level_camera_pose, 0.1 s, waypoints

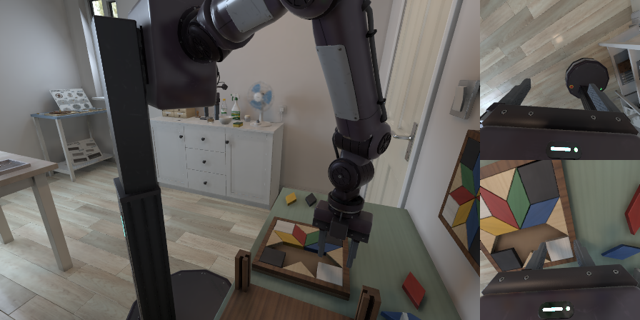R 222 388 429, 0 100 0, 85 0 -52, 51. L -148 198 1221, 0 100 0, 54 0 -84, 110. Base. Camera 442, 0 34 94, 100 -1 0
R555597357500600500585500448051 L463549555500600500554500416110 B500500500

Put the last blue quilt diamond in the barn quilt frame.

R561597351499600500571500430051
